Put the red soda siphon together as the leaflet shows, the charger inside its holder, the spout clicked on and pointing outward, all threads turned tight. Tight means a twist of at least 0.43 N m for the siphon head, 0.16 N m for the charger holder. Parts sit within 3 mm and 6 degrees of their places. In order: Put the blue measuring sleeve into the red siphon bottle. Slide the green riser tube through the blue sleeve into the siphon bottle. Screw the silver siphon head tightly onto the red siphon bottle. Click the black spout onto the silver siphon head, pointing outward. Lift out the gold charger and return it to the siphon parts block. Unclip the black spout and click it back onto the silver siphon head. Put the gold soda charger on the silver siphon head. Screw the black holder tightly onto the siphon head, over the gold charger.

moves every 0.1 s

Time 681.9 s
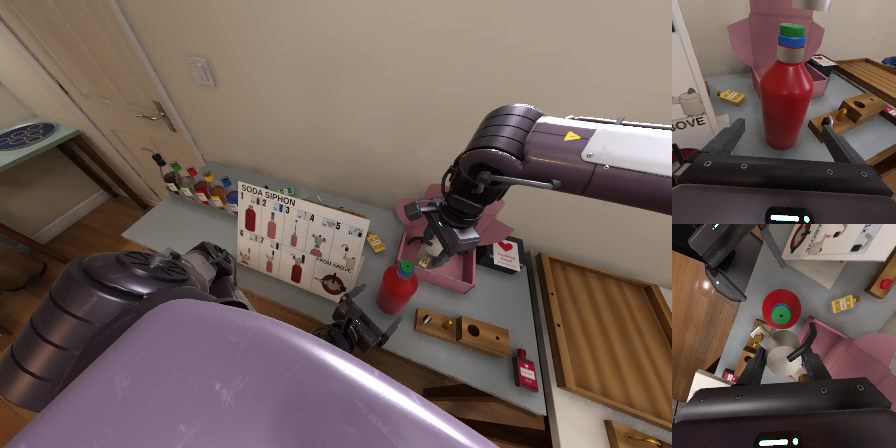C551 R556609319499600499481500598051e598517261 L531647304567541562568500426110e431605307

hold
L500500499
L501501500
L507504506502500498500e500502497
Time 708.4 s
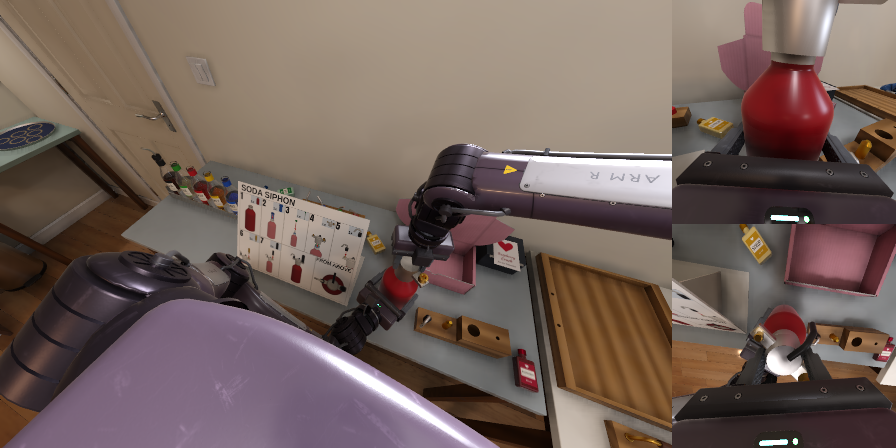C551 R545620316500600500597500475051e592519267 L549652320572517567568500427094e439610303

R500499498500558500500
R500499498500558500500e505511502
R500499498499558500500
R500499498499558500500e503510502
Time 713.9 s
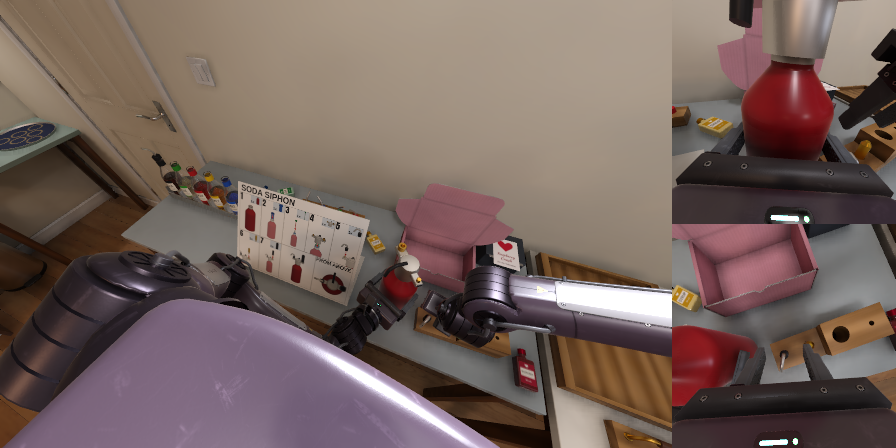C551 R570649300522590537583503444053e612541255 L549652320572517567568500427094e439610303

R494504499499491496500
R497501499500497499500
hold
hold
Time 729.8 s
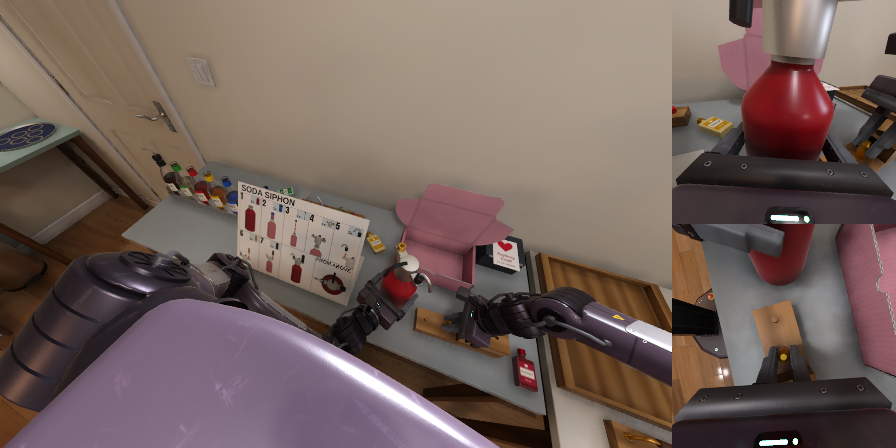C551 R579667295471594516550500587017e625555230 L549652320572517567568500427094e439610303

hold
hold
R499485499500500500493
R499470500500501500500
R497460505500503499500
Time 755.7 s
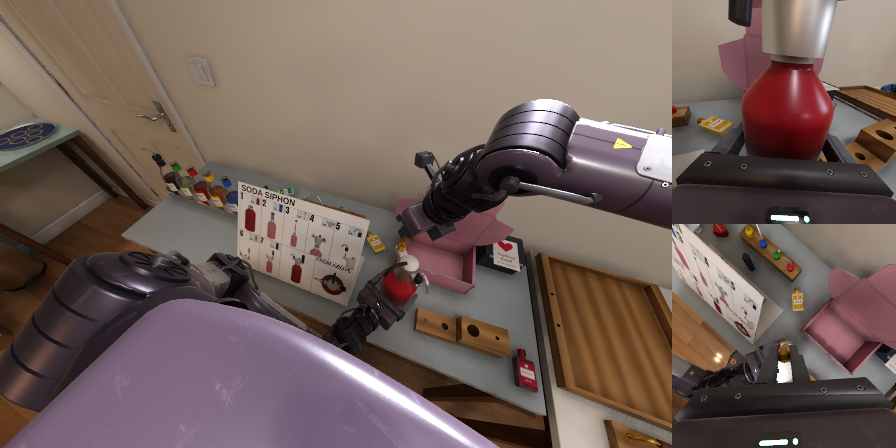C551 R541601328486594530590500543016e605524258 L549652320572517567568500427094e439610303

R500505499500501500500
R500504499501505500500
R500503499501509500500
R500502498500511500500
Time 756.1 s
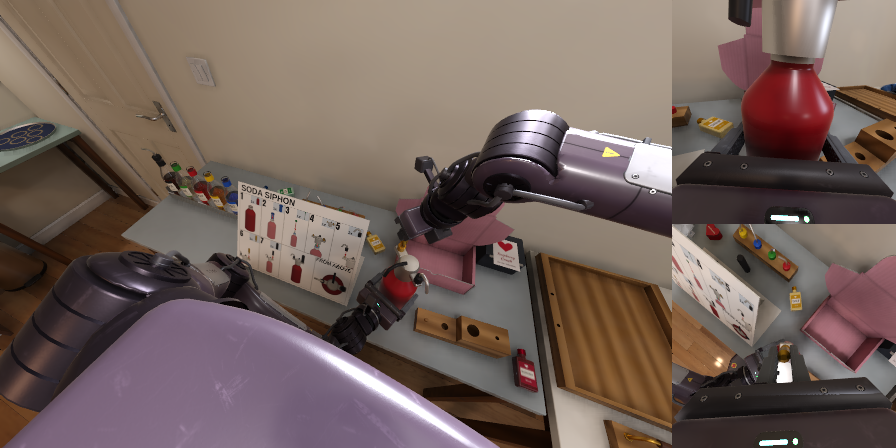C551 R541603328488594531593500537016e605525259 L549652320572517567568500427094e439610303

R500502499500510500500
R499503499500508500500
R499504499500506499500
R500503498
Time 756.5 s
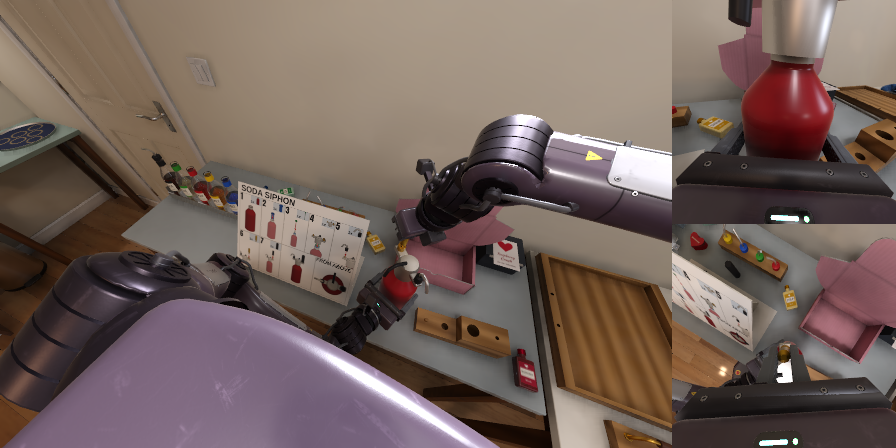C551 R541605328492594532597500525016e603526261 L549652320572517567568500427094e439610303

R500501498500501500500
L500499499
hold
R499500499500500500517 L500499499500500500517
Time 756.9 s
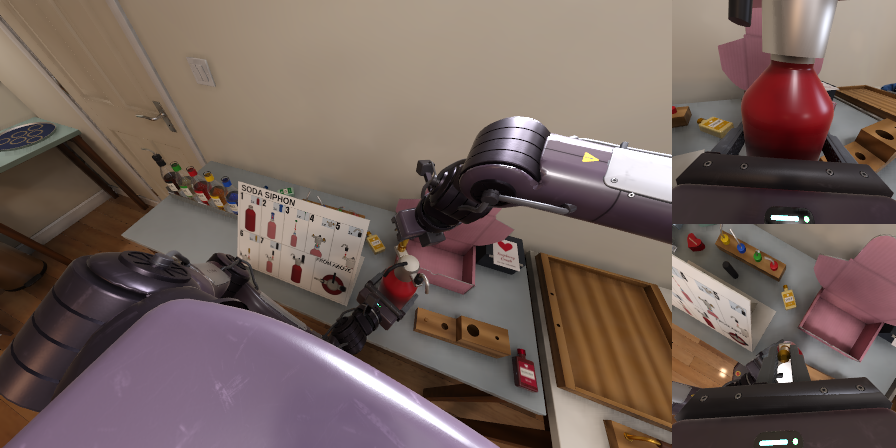C551 R542605328492594533597500524016e604526261 L549652320572517567568500427094e439610303

hold
hold
hold
R500500499
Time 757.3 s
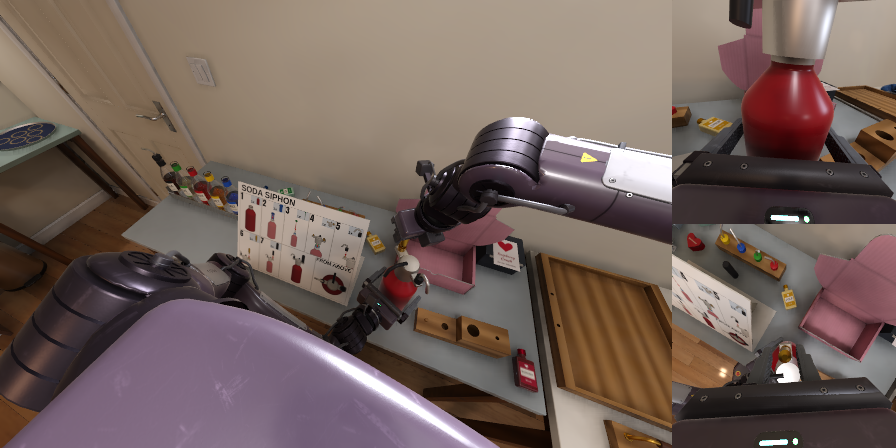C551 R542605328493594532597500524033e603526261 L549652320572517567568500427110e439610303

hold
R500497499
R500484499
R500469500500500501540 L498499497
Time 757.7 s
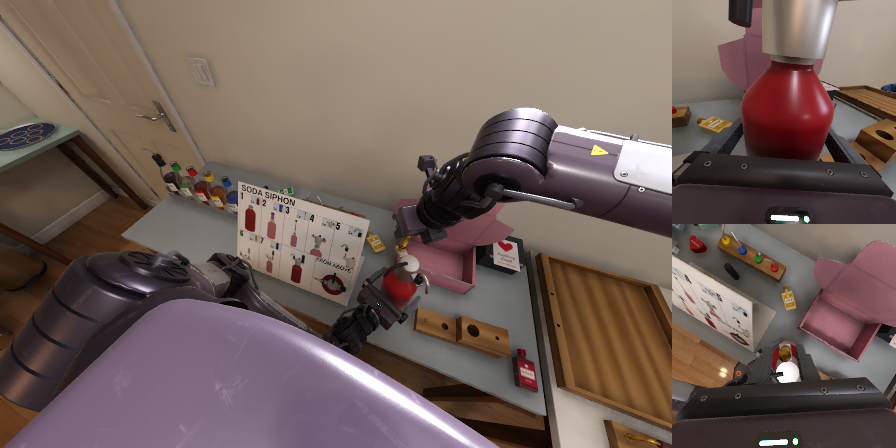C551 R542601328492594532597500524033e603525260 L549652320572517567568500427110e439610303

R500456506500498502540e497479492 L488497489
R501448512501495504540e494470488 L477496478e483501490
R501441514503490508540e501475482 L466494469e468503476
R503441511505486513540e512489478 L461490467501501502460e458498471
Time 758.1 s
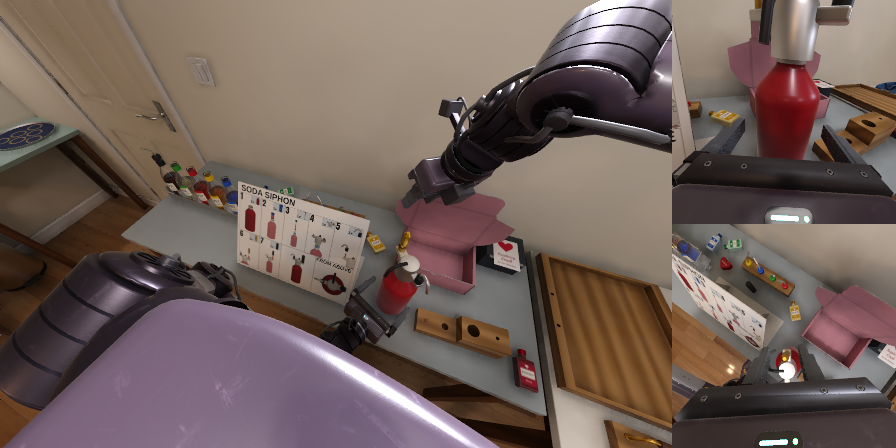C551 R542577334480592534594508534047e603514254 L538650310572518567568500427110e431611298

R506455497509484517540 L470484480503509513460e456480498
R509471483512483519540 L483478495505517525460e464461531
R509490481510487516540 L492479504506518526500e484455550
R506505484507494510527 L495484506504514521500e501457551
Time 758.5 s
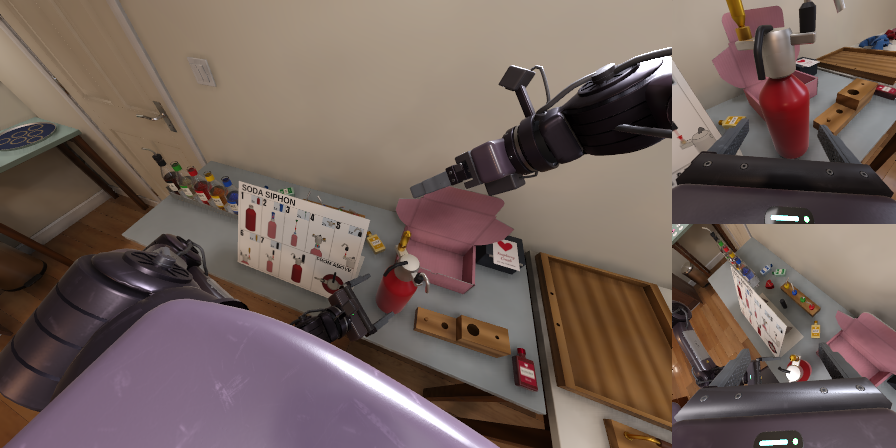C551 R545567330453580539581522554098e617521239 L530642308576535554549522416099e417597307

R501514485505497506500 L495488507503510517460e503462539
R498515485505498505500 L494488506503509515470e495466524
R499514484505498505500 L494487505503510514500e488466515
R500514485505498505500 L495487504503510514500e486466511
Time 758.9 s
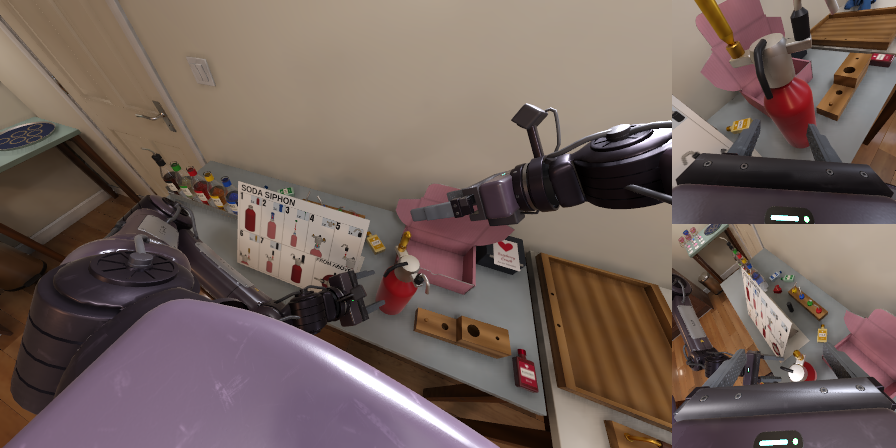C551 R546574322444571543577524559110e623530229 L528636311573553543526537411059e415582318

R501515488505499504500 L497488505503509514500e489467510
R501516492504500504500 L497490505502509513500e493466510
R500516493504501503500 L497491505502509513500e494467509
R499515493504501503500 L496490504502509513500e499471508
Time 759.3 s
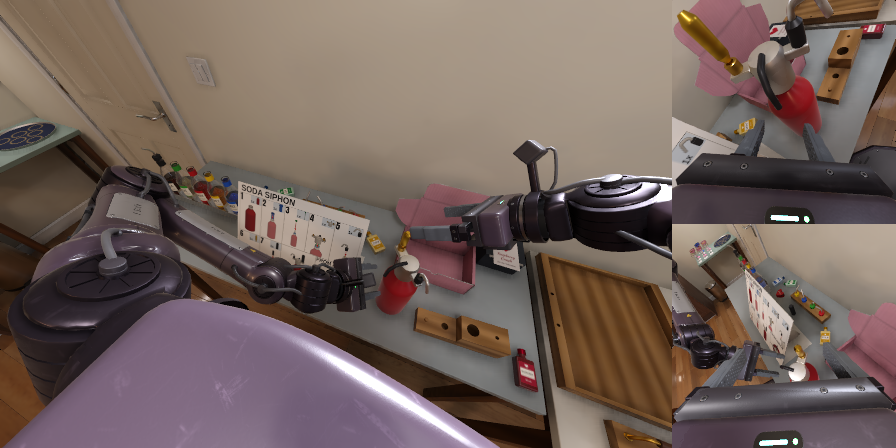C551 R546581319441565548576524560110e626537222 L527632314566565536506544410055e411568322

R499515492504501503500 L495490502502509512500e504474510
R500515491504501503500 L495491502502508513500e514478516
R500516491505501503500 L495491504502509514500e523478520
R500520492506501503500 L494490506503511516500e533473523
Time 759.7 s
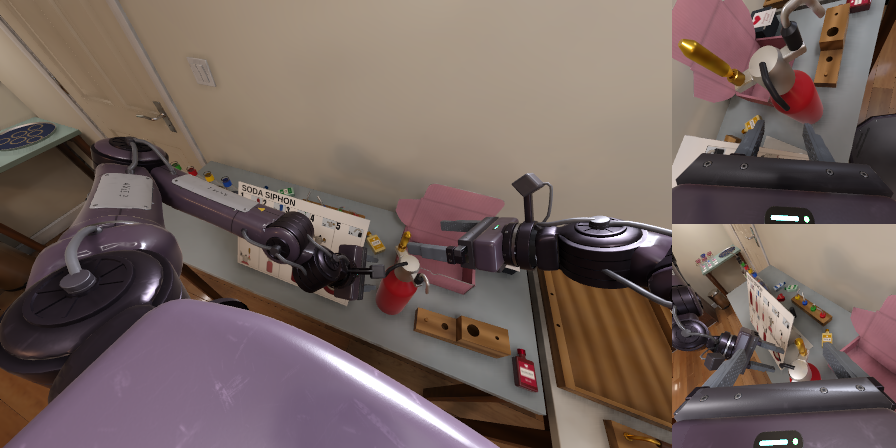C551 R546587316439560552576524561110e628542215 L525628316559574532489546412055e415557328

R500523492506502503500 L492489508504512519500e539471522
R500523491506503503500 L492488509504512520500e539471519
R500523490506503503500e500514483 L493487507503512520500e536475515
R500532487508504504500e499515482 L492483509500502519500e538473512
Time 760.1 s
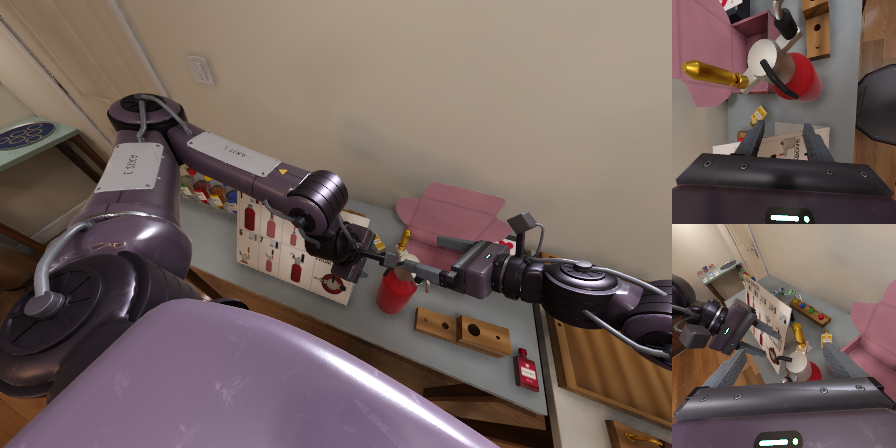C551 R546597313439552559577522560110e628549207 L522621320541587528461544419055e429544336

R499546484509505504500 L491478513495488516500e538460507
R500557482509510500500 L491477515491472511500e533448499
R503558483508517495500 L492476515488459504500e522446491
R504558483507521492500 L493477514487451500500e515447485
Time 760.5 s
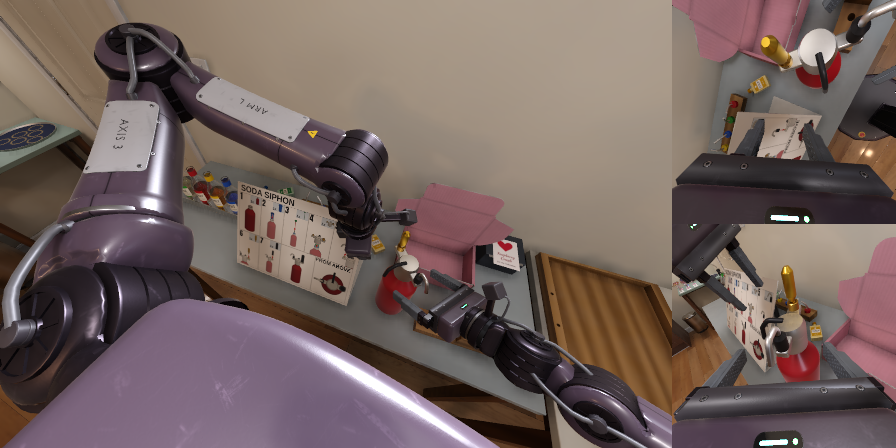C551 R547624305453543577588512546110e626560201 L518611328515595526498526404055e441525336

R502556483506520492500 L493479513487449498500e511455483
R502550485504517493500 L494480514488449498500e507471488
R502541488504513495500 L496481513488450498500e505484492
R501529492503509496500 L497483513488449498500e503490495
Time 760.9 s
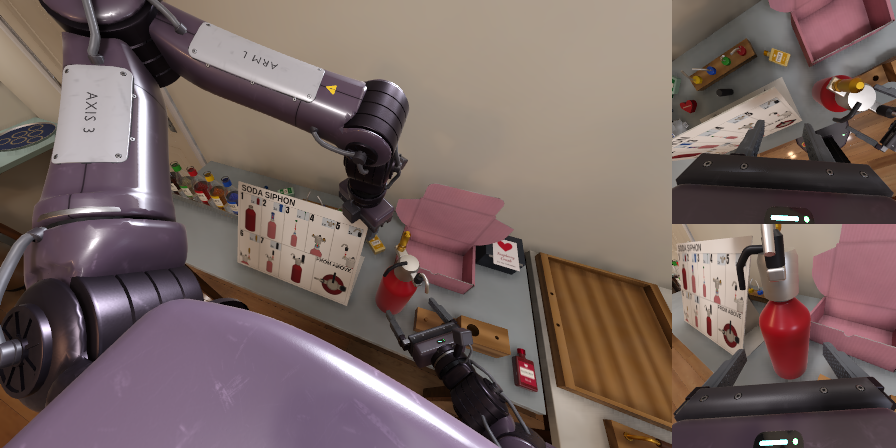C551 R548644299476541588597502526110e622576205 L516602334502599514568509427055e445511330

R500516494502506498500 L498484512488449498500e502493496
R500506497501503499500 L500481517490459499500e503492495
R499502499 L504476527493472499500e507492495
L512479538496485499500e518495499
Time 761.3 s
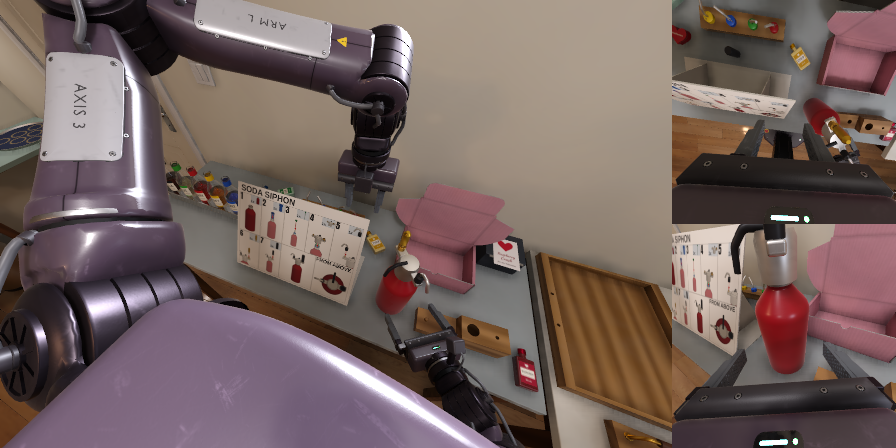C551 R549647298480541589598500522110e620581206 L518593344500600500596500473055e446507328

L522489547499495500500e534499502
L531503549501502500500e547505504
L537513546502506499500e552512504
L531513543e550515502
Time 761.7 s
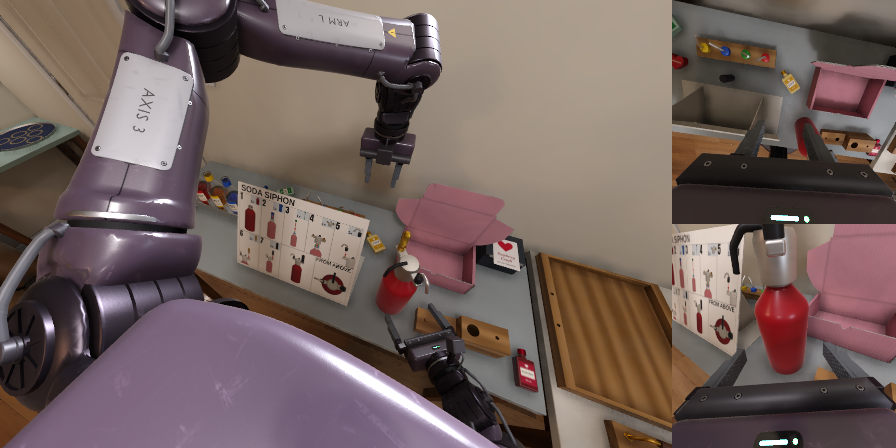C551 R548647298480541589598500522110e620581206 L531595365500600500596500471055e463509329

R499499498 L518506541500498500500
L494511532500495500500
L468526519
L453538512
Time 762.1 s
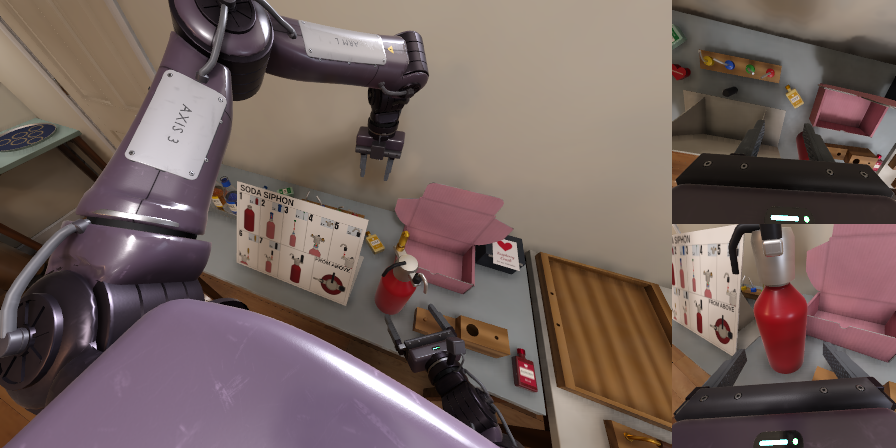C551 R548647298480541589598500522110e619581206 L525603378500600500597500475055e468515331

L451542510
L454544508e466529515
L457544507e466533513
L457545507e470531509
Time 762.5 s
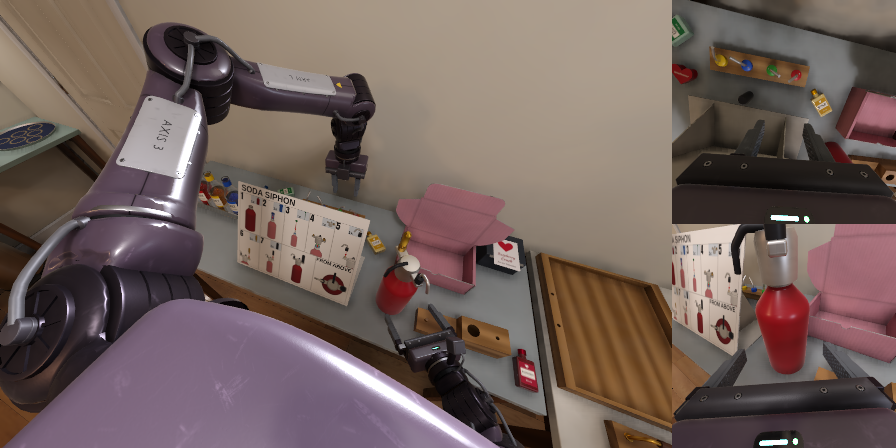C551 R549647298480541589598500522110e620581206 L509621381500600500597500475055e453526337

L457545506e472532506
L458543506e475533504
L459542506e479532502
L464537506
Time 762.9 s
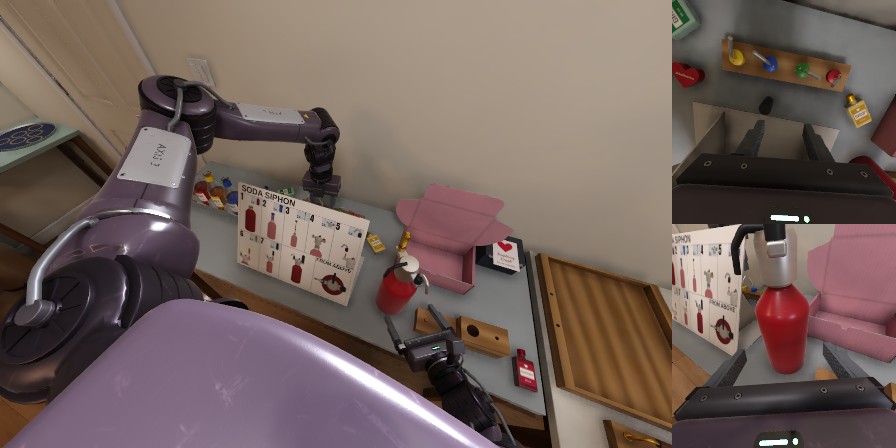C551 R549648298480541589598500522110e620582206 L488643384500600499597500475055e440540338

L471531504
L480521502e494514499
L489511501e495513500
L495504500
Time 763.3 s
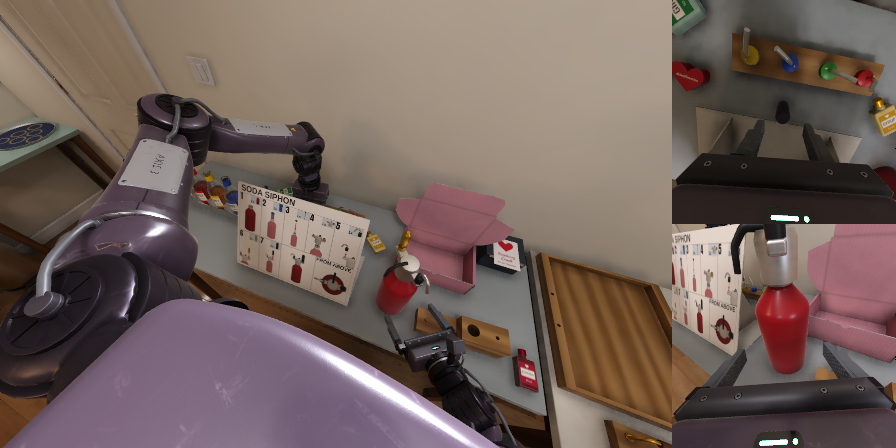C551 R549647298480541589598500522110e620581206 L480651386500600500597500475055e436546337

hold
hold
hold
R498505511504500501500 L500511499
R496510523508500502500 L499523498501500501500
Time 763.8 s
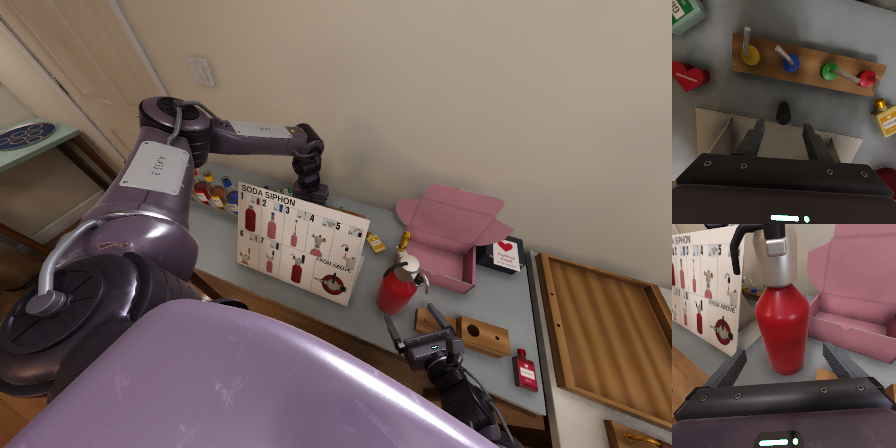C551 R548648300480539590598500522110e619583208 L480653386500600500597500475055e436547338

R494508529509500502500 L499528498
R493505530509501502500 L500526499
R493503529509501502500 L500521499
R493501527509500502500 L500515498
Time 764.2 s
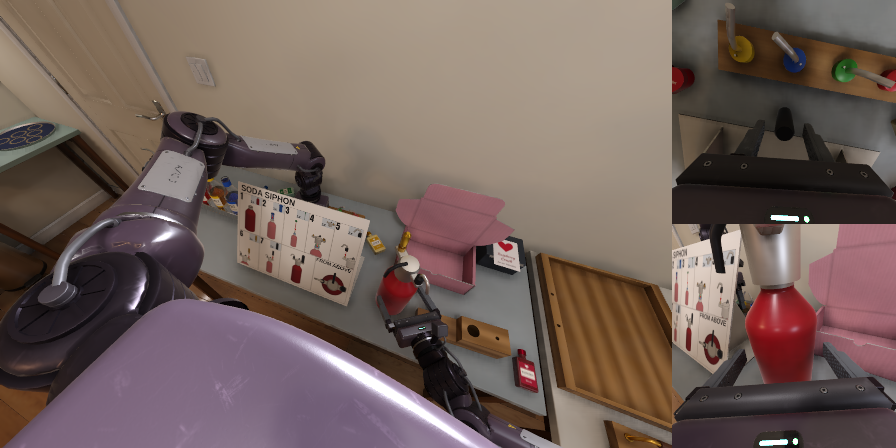C551 R546651313480525595598500521110e613592216 L480665386499600500597501475055e440553338

R495501521507500501500 L500507498
R497501515505500501500
R499500507
hold
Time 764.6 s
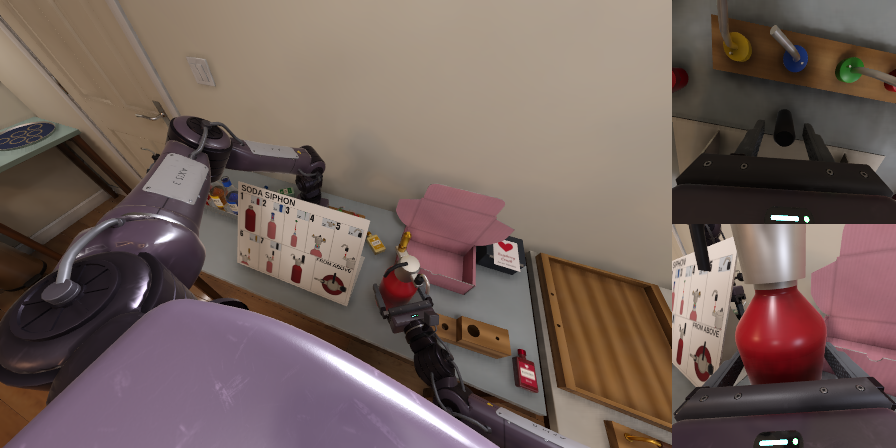C551 R544652321479517596598500521110e609596221 L480667386499600500597501475055e440554338

hold
R500500498501500500460 L500499499500500500460
R500500499501500500460 L500499499500500500460
R500499499500500500460 L500499499500500500460
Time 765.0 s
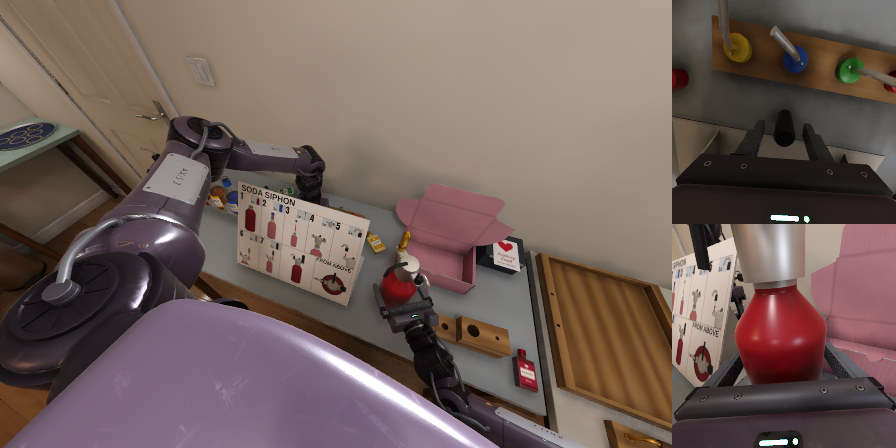C551 R544652321479517596598500521105e609596221 L480667386499600500597501475055e440555338

R500499499500500500460
R500499498500500500460
R500499498500500500490 L500499498500500500461
R500499498500500500490
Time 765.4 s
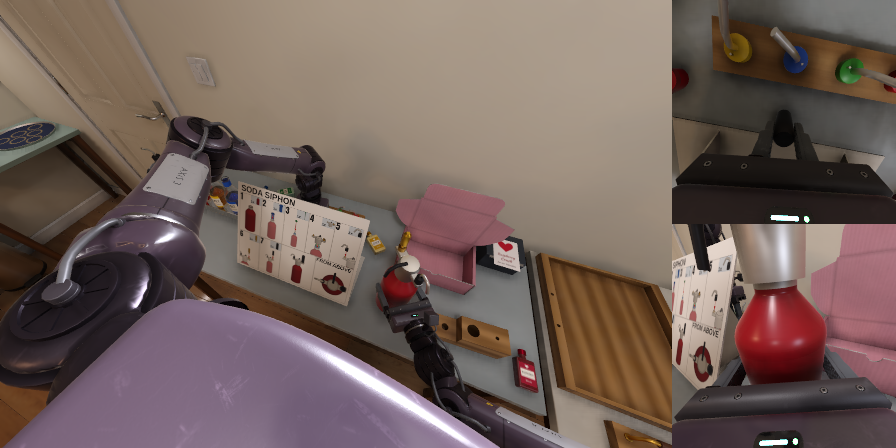C551 R544652321479517596598500521093e609596221 L480667386499600500597501475027e440555338

R500499498500500500490
hold
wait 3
L502484498
L506468497500499500500
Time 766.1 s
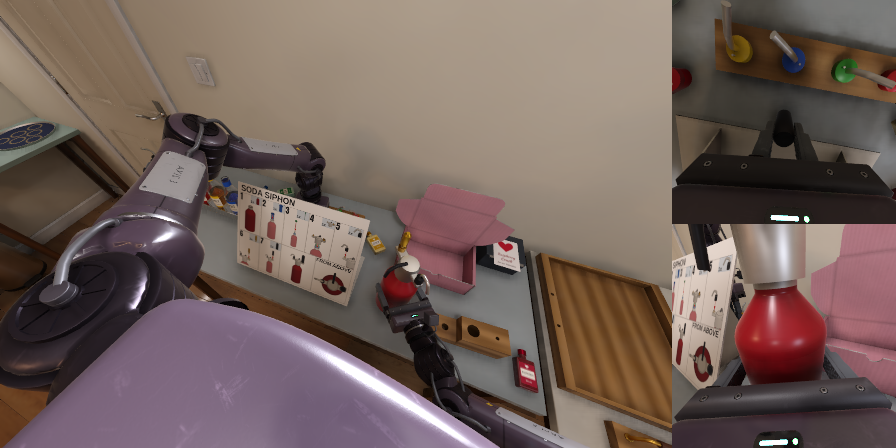C551 R544652321479517596598500521093e609596221 L481663386500600500597500475027e439553338

L513454496500496500500
L520448495500494500500
L524444495500494500500
L525444494500494500500e511477501
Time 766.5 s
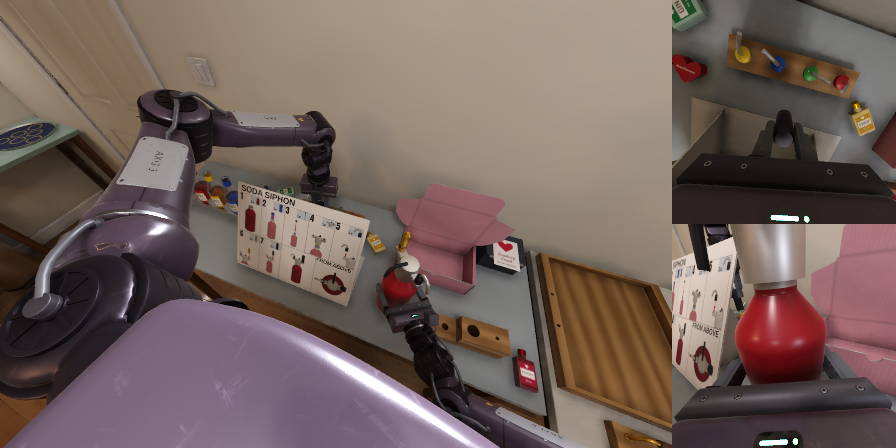C551 R544652321479517596598500521093e609596221 L489640384500600501599500483027e438544338

L525444494500493500500e515476501
L525444493499493500500e518469499
L525445492499492500500e522465497
L525445492500490501500e524463494
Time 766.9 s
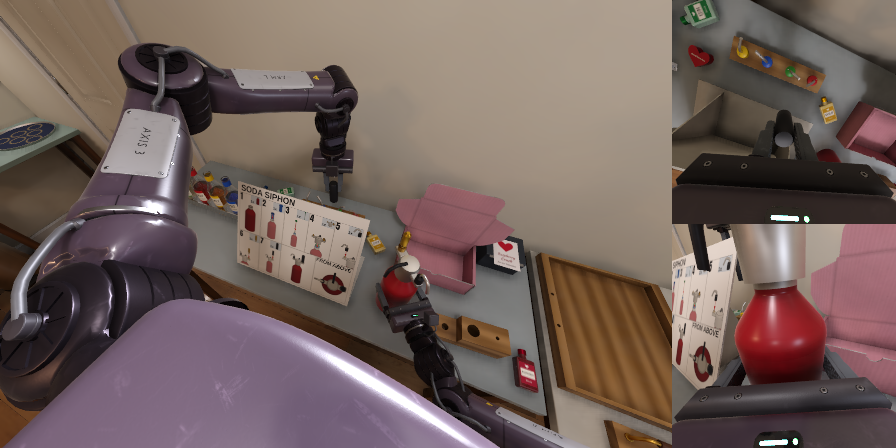C551 R544652321479517596598500521093e609596221 L499619382500600500600500493027e443530337

L525446490500489501500e525464492
L526446488500487500500e526462488
L526447485500484500500e527462484
L526449481500480500500e527466483
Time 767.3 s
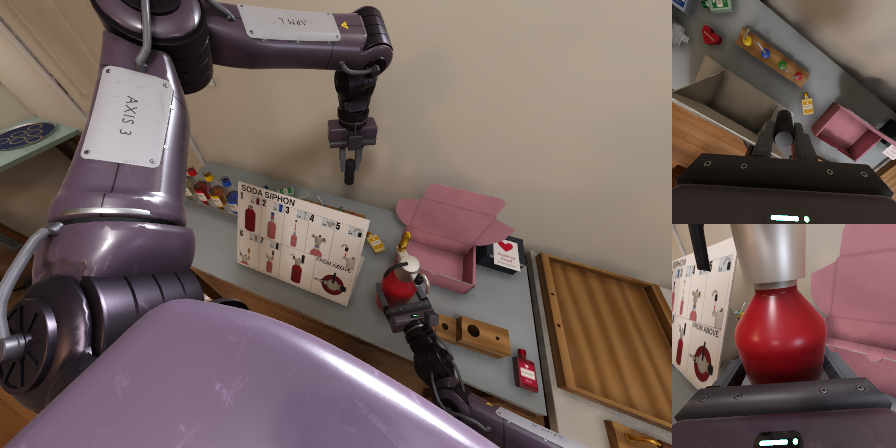C551 R544652321479517596598500521093e609596221 L512593377499600500598501518027e452513331

L527455474500471500500e523469481
L527463467500463500500e520471480
L526476461499458500500e514482486
L524488459499455500500e509495495
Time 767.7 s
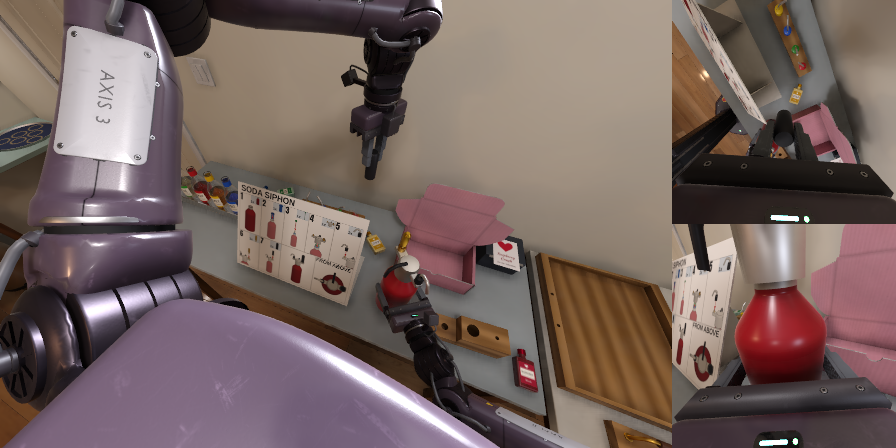C551 R544652321479517596598500521093e609596221 L524579363499600500573500568027e459501324

L525497459500454500500e510504502
L528501460500454500500e515506503
L531505460500454499500e520503499
L532507460499454499500e523502497
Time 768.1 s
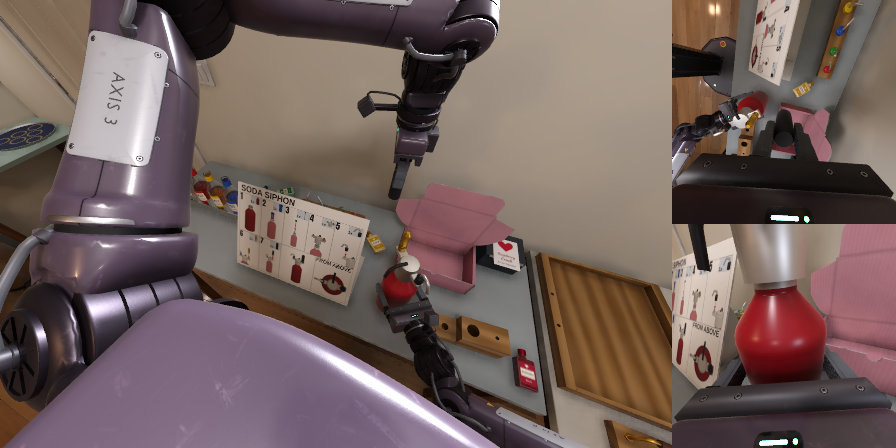C551 R544652321479517596598500521093e609596221 L535580347499600500521500598027e464502324

L530508462499457499500e524498493
L526508466500462500500e523493489
L519507472500469500500e519495490
L513504480500478499500e513500496
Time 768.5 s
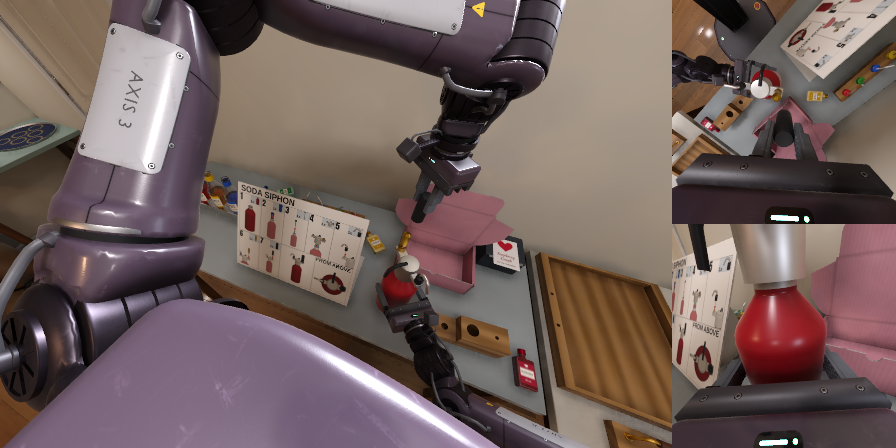C551 R544652321479517596598500522093e609596222 L547583332499600500461500592027e473500320

L507503488500487499500
L502501495499494500500
R499499500
hold
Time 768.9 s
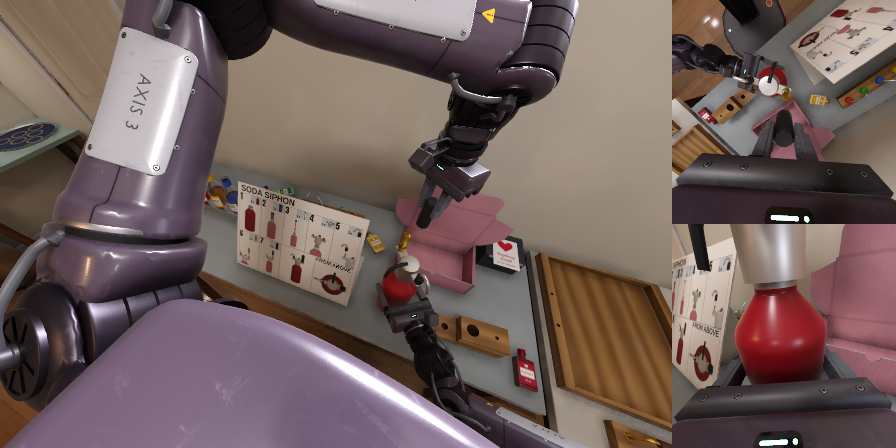C551 R544652321479517596598500521093e609596221 L549584330499600499454501589027e475501320

hold
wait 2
L497500500
hold
hold
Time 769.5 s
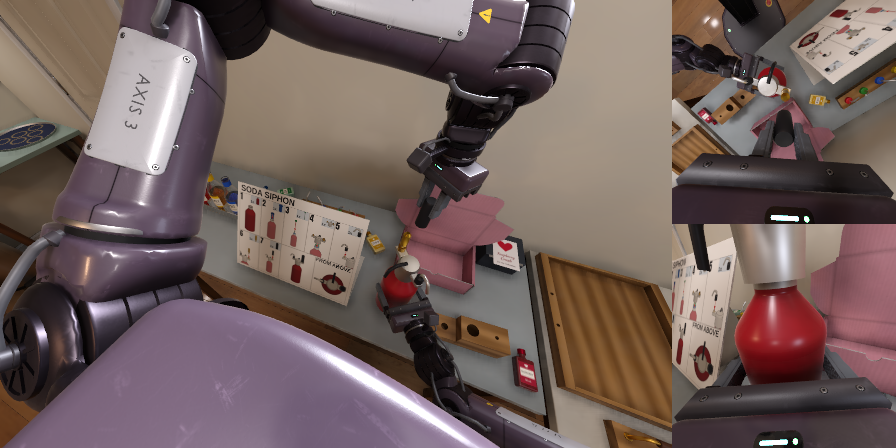C551 R544652321479517596598500521093e609596221 L548584330499600499454501589027e475501320

L498499499
hold
L498499499
L491501495501496499500
L483503491501492499500
L481502491500492500500
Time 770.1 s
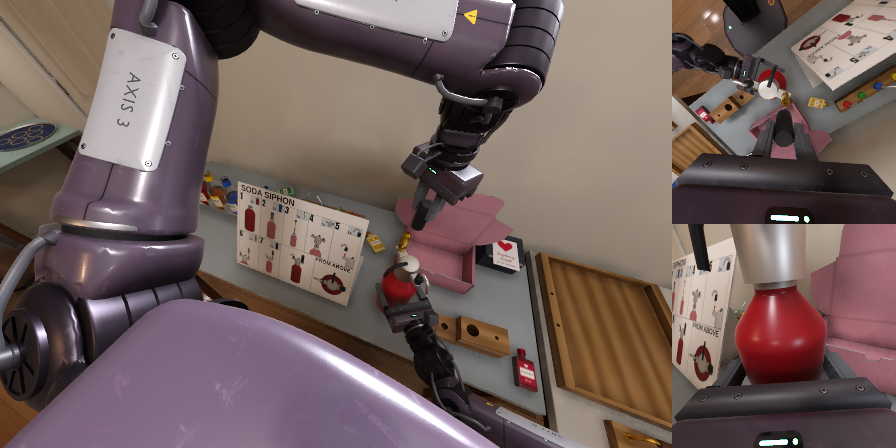C551 R544652321479517596598500522093e608596221 L545585329500600500449500586027e470501322

L485502493499494500500
L492507495500497500500
L497512498
L499515499
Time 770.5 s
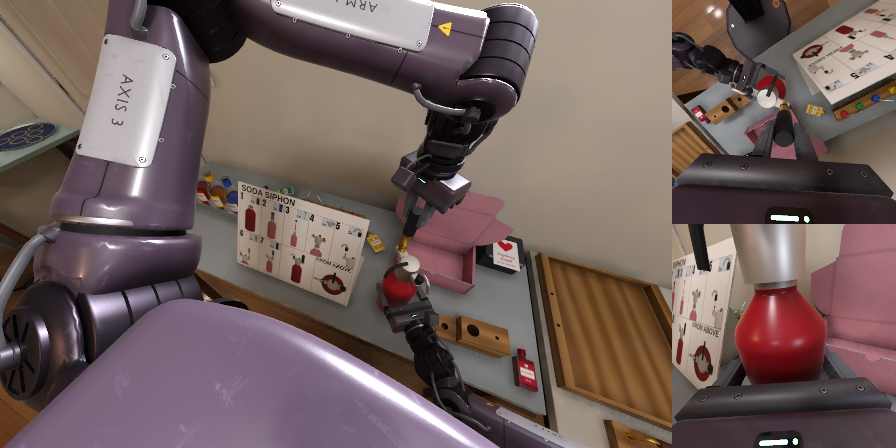C551 R544652321479517596598500521093e609596221 L542588327500600500444500583027e468503324

L499518499
L499521499e504508505
L498522499e505508504
L499518499
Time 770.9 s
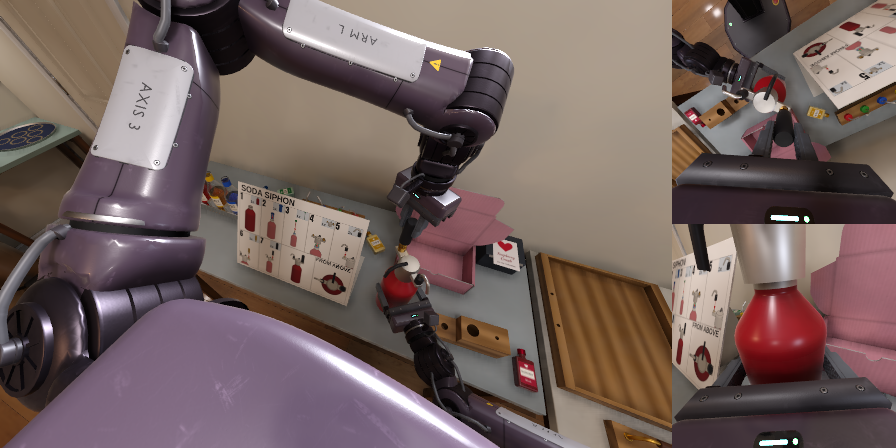C551 R544652321479517596598500521093e609596221 L541596327500600500444500583027e469506326

L499513499500499500500
L499508499500494500500
L499506499500489500500
L499504499500485499500
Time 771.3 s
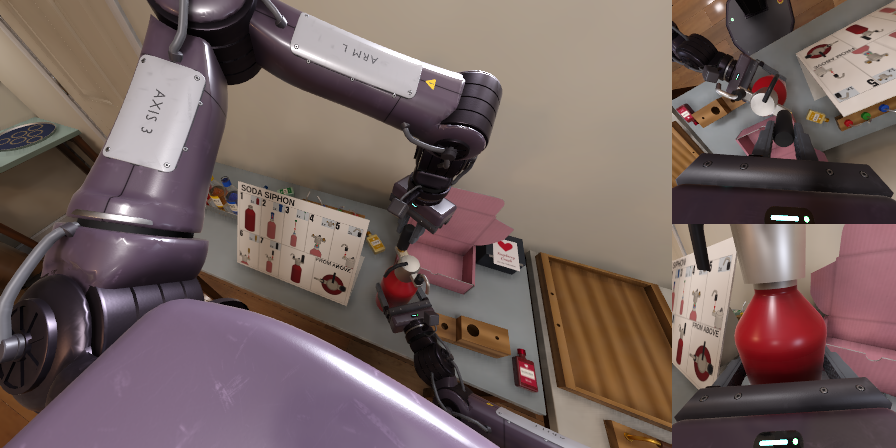C551 R544652321479517596598500521093e609596221 L541602327500600500439500579027e470509328

L499503500500481499500
L498503499500479500500
L498502499500480500500
L499502499500482500500
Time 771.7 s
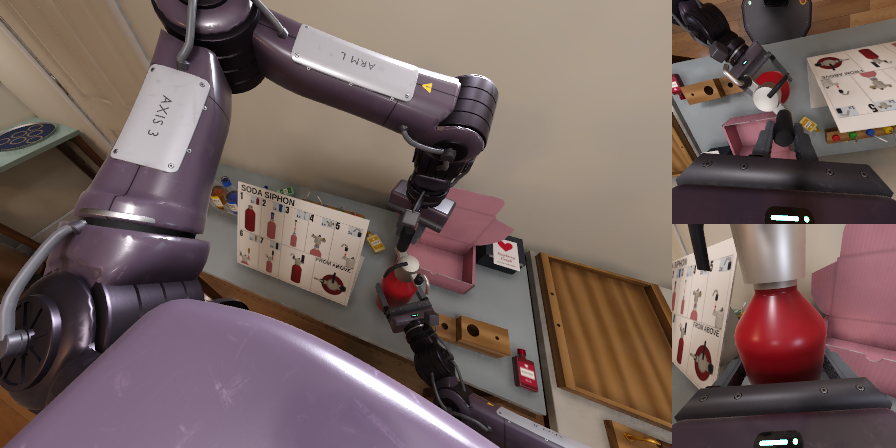C551 R544652321478517596597500522093e609596221 L542603327501600500418500557027e469512330

L499502498500485500500e501527513
L498502498499490500500e501530514
L498502500499495500500
hold
